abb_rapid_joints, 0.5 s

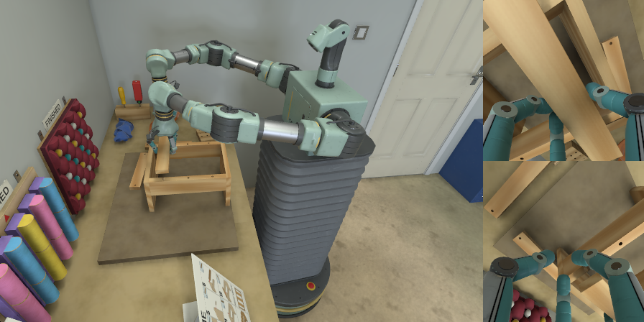R joints 102 39 -98 73 -112 111 73, 583 -276 265, -4 9 -100, -25 96 9, 28, tips 0 -21 146, 17 10 147, -21 12 147. L joints 97 -6 -96 52 -114 104 20, 591 -79 235, 5 -3 -100, 99 -9 5, 35, tips 0 38 147, 9 -17 141, -10 -17 141. Torso joints 427. Base. Camera 556 828 900, -22 -75 -63, -97 24 6
T_ROB_R: MoveAbsJ [101.8,38.8,-98.0,72.8,-112.1,111.2,72.8], vmax, fine, tool0;
T_ROB_R: g_MoveTo 27.7;
T_ROB_R: Set_thumb [0.0,-21.0,146.5];
T_ROB_R: Set_index [17.0,10.1,147.0];
T_ROB_R: Set_middle [-21.4,12.3,146.5];
T_ROB_L: MoveAbsJ [97.3,-6.0,-96.0,52.0,-114.5,104.0,19.9], vmax, fine, tool0;
T_ROB_L: g_MoveTo 34.9;
T_ROB_L: Set_thumb [0.0,38.0,146.7];
T_ROB_L: Set_index [9.3,-16.5,141.2];
T_ROB_L: Set_middle [-9.9,-16.6,141.0];
Set_torso [426.6];
Set_base [0.0,0.0,0.0];

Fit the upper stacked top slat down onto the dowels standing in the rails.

T_ROB_R: MoveAbsJ [102.8,38.3,-99.8,75.5,-115.5,110.3,73.9], vmax, fine, tool0;
T_ROB_R: g_MoveTo 10.4;
T_ROB_R: Set_thumb [0.0,-11.5,146.5];
T_ROB_R: Set_index [9.2,5.5,146.9];
T_ROB_R: Set_middle [-14.1,7.6,146.5];
T_ROB_L: MoveAbsJ [96.0,-7.5,-97.2,49.2,-114.7,103.8,19.1], vmax, fine, tool0;
T_ROB_L: g_MoveTo 20.0;
T_ROB_L: Set_thumb [0.0,8.8,136.1];
T_ROB_L: Set_index [0.7,0.0,133.2];
T_ROB_L: Set_middle [-1.2,-1.0,133.9];
Set_base [0.2,0.1,0.0];
